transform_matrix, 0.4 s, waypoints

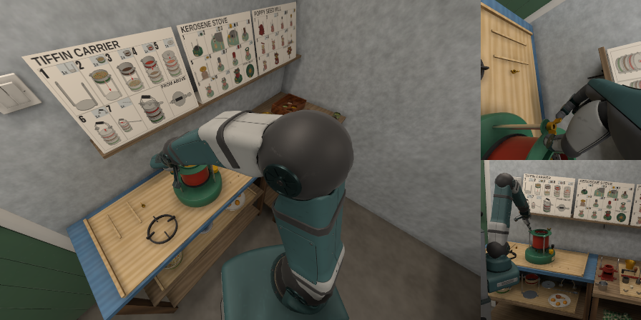R 469 361 250, 40 -13 -91, 32 95 1, 16, tips 15 26 124, 15 69 125, 7 44 63. Base. Camera 17 161 773, 65 -10 -75, -15 -99 0
matrix: -0.859 0.322 0.397 0.469 0.295 0.947 -0.130 0.361 -0.418 0.005 -0.909 0.250; gripper: 0.016; thumb: 0.015 0.026 0.124; index: 0.015 0.069 0.125; middle: 0.007 0.044 0.063
base: 0.000 0.000 0.000

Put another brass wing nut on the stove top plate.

matrix: -0.858 0.324 0.398 0.469 0.296 0.946 -0.132 0.361 -0.419 0.004 -0.908 0.248; gripper: 0.019; thumb: 0.015 0.022 0.124; index: 0.015 0.072 0.126; middle: 0.007 0.044 0.064
